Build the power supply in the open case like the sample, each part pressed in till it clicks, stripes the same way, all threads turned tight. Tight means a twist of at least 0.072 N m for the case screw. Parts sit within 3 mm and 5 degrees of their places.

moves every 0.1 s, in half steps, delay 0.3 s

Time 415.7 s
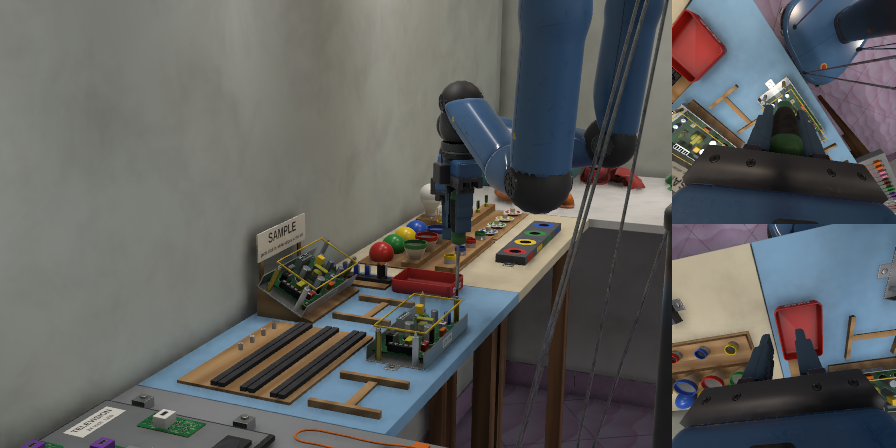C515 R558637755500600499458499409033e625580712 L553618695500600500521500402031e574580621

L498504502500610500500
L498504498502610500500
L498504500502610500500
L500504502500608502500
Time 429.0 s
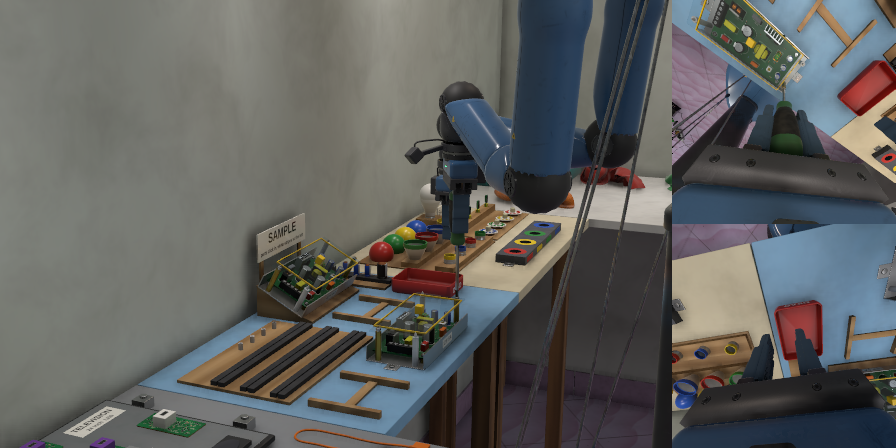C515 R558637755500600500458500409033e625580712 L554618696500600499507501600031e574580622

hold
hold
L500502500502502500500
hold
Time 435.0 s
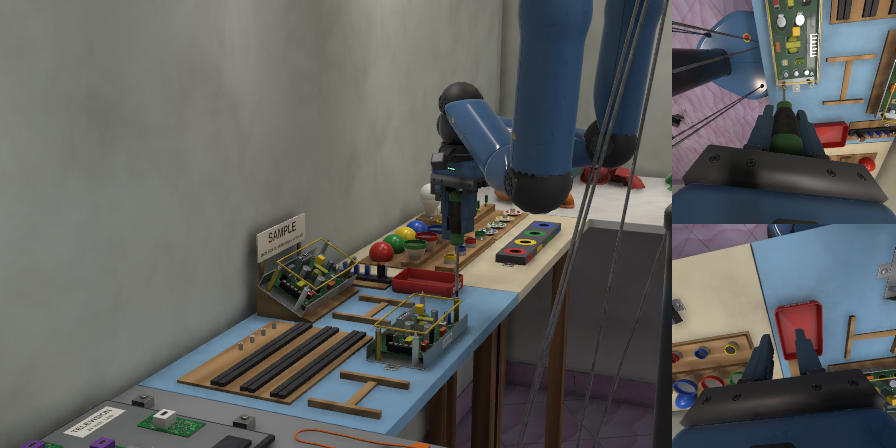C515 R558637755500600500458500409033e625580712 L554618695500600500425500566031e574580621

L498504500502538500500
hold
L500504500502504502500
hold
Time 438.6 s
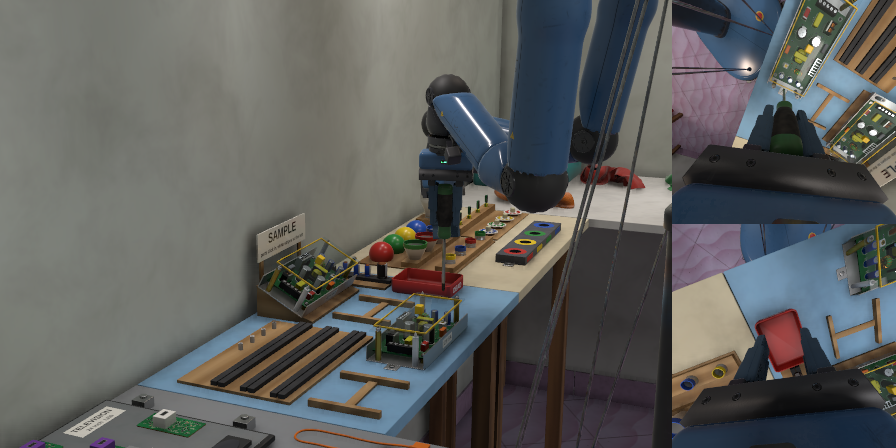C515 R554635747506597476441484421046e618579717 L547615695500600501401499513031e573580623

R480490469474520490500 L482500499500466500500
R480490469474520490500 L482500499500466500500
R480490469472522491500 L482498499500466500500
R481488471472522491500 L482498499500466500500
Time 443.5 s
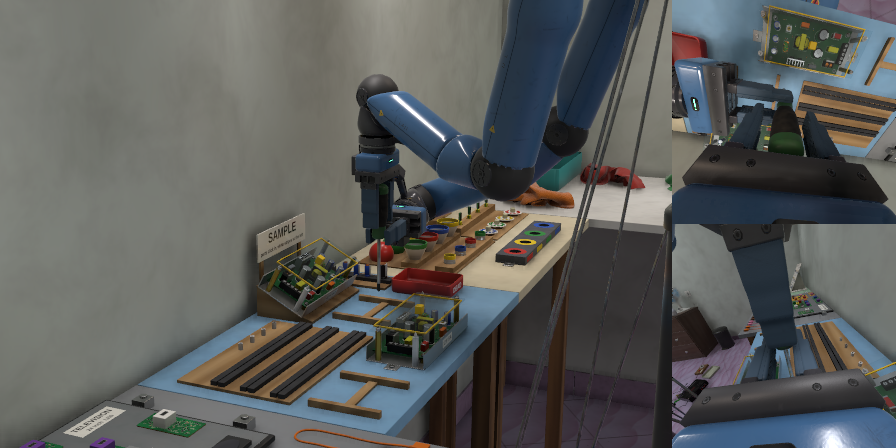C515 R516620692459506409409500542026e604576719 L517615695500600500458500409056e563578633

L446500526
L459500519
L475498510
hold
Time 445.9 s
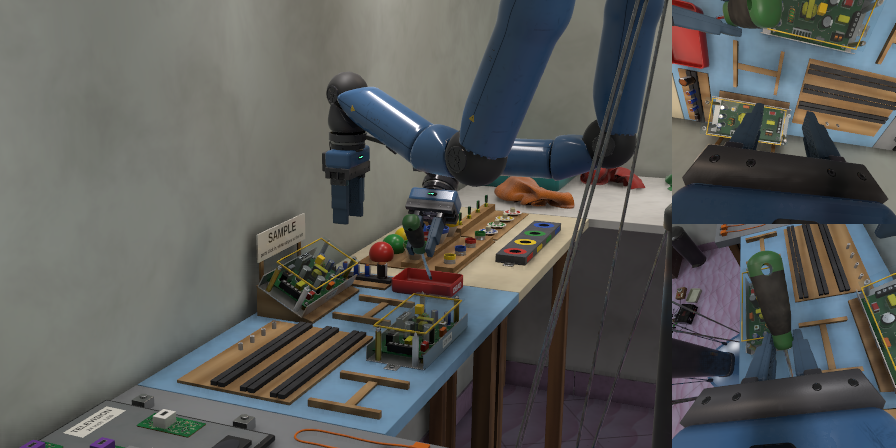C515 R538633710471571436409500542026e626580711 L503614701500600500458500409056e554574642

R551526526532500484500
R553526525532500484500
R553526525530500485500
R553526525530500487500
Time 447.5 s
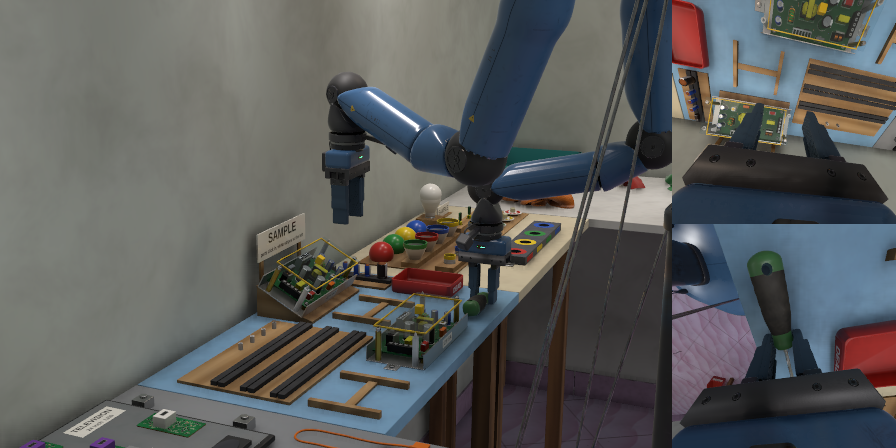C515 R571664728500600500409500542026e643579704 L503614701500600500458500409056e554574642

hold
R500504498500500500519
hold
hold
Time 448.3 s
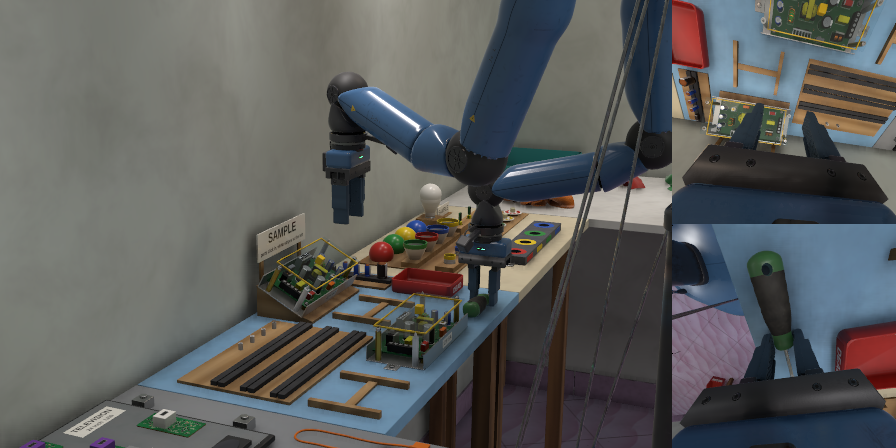C515 R571664728500600500409500542036e643579704 L503614701500600500458500409056e554574642

hold
R502486500 L496502489
R500472500 L489504473
R500452500 L479506451
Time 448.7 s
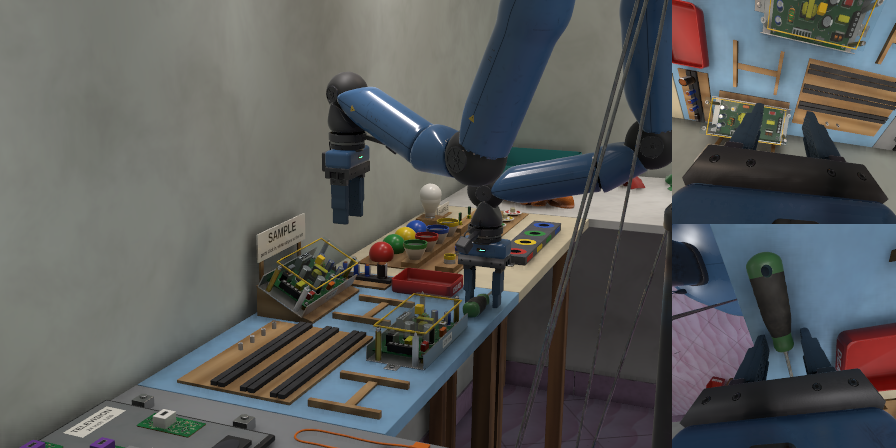C515 R571665728500600500409500542045e643579704 L503614701500600500458500409056e554574642

R500432502 L470510430
R502418514 L465512415
R505414528 L462514407
R507424541 L459514406
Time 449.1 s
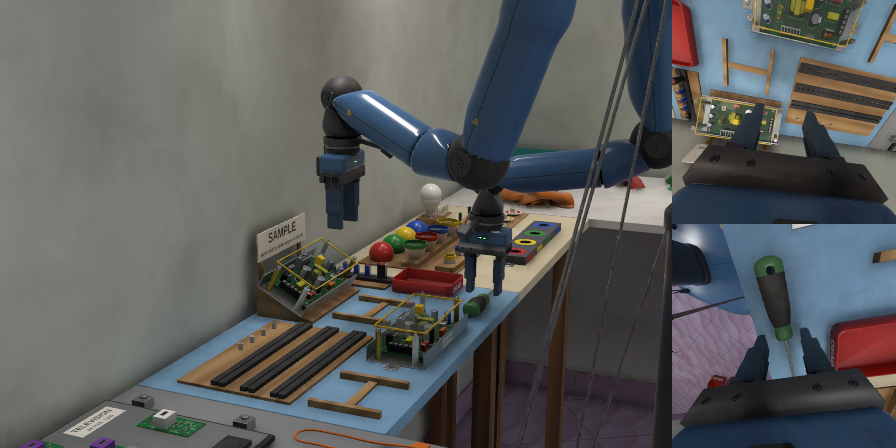C515 R571656728500600500409500542045e645579704 L500615693500600500458500409056e554575639

R509440549 L460514408
R507458541 L463512415
R504476526 L467512425
R502488512 L476508445
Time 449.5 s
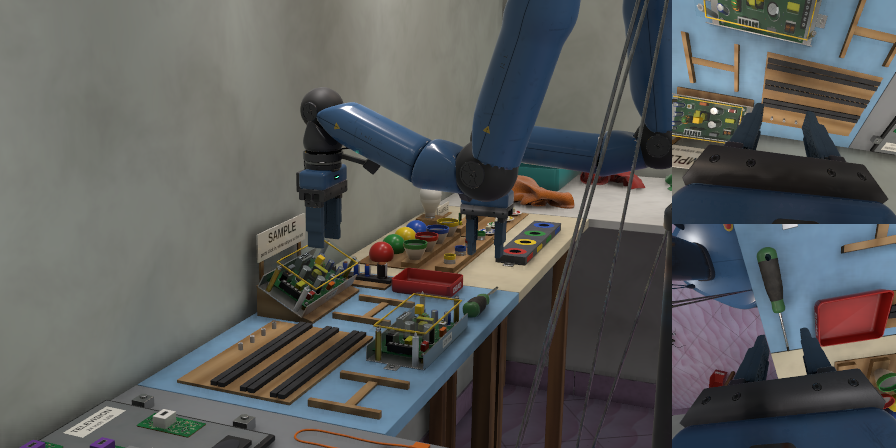C515 R572639735499600500409499542045e646579702 L491618672501600501458501409056e556577630

L486504466
R500500500 L493502485
L499500496
hold
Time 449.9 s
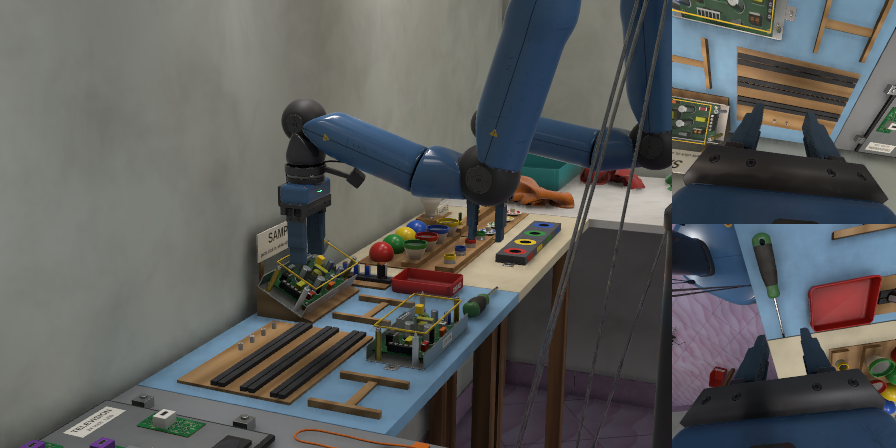C515 R573634740500600500409500542045e643579701 L485621658501600501458501409056e556578625

hold
hold
hold
hold
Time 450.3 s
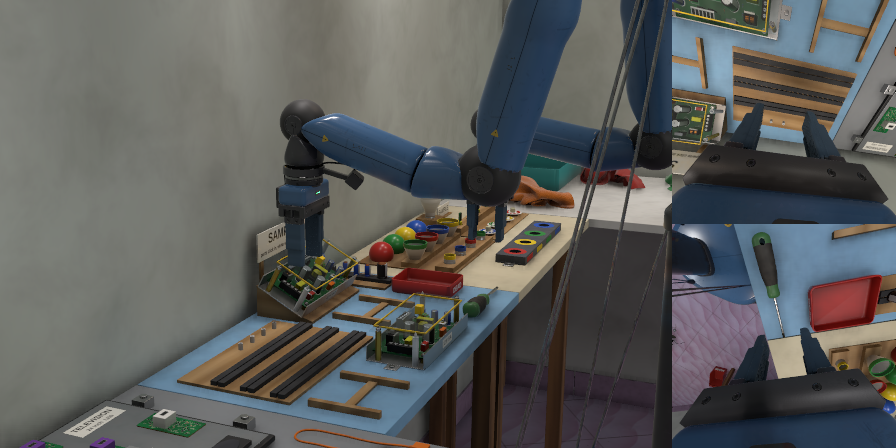C515 R573634740500600500409500542045e643579701 L485621657500600500458500409056e556578624

hold
hold
hold
hold
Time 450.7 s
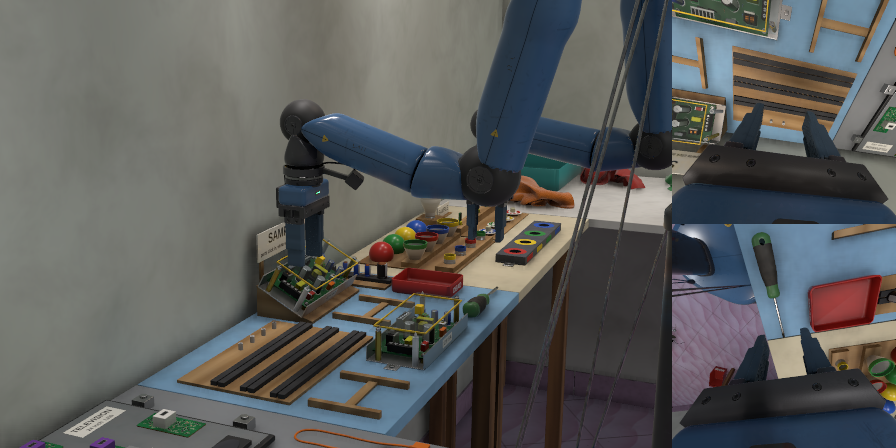C515 R573634740500600500409500542045e643579701 L485621657500600500458500409056e556578624

hold
hold
hold
hold
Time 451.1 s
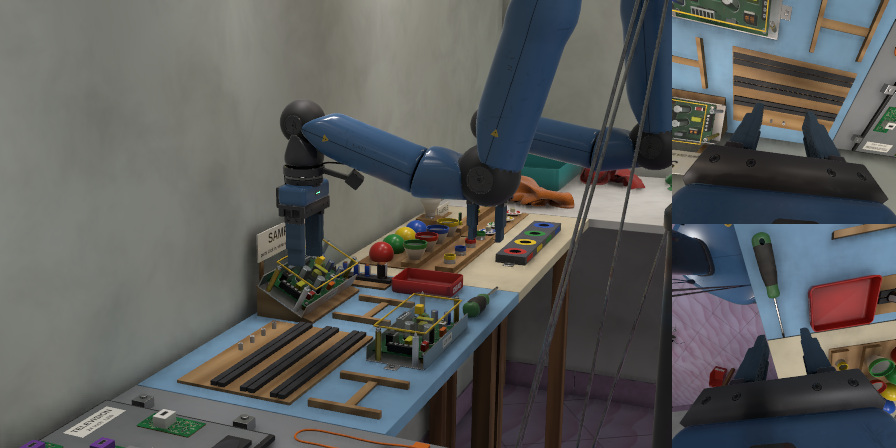C515 R573634740500600500409500542045e643579701 L485621657500600500458500409056e556578624

done
